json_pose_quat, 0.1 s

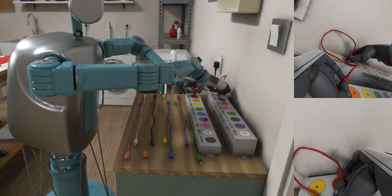R 721 150 72, 29 56 -77, 88 -47 -1, 1, tips 18 35 107, 19 56 108, 7 45 63. L 616 192 55, 10 -95 -30, -99 -9 -5, 1, tips 17 -35 106, 19 -56 108, 6 -45 63. Base. Camera 445 -842 436, -7 93 -37, 100 7 0
{"right": {"position": [0.721, 0.150, 0.072], "rotation": [0.176, -0.808, -0.485, -0.286], "gripper": 0.001, "thumb": [0.018, 0.035, 0.107], "index": [0.019, 0.056, 0.108], "middle": [0.007, 0.045, 0.063]}, "left": {"position": [0.616, 0.192, 0.055], "rotation": [0.384, 0.585, -0.554, 0.451], "gripper": 0.001, "thumb": [0.017, -0.035, 0.106], "index": [0.019, -0.056, 0.108], "middle": [0.006, -0.045, 0.063]}, "base": [0.000, 0.000, 0.000]}

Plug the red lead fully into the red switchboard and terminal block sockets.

{"right": {"position": [0.725, 0.154, 0.068], "gripper": 0.000, "thumb": [0.020, 0.060, 0.089], "index": [0.024, 0.034, 0.090]}, "left": {"position": [0.619, 0.195, 0.051], "rotation": [0.386, 0.587, -0.552, 0.449], "gripper": 0.000, "thumb": [0.020, -0.054, 0.094], "index": [0.023, -0.037, 0.094], "middle": [0.006, -0.045, 0.062]}}
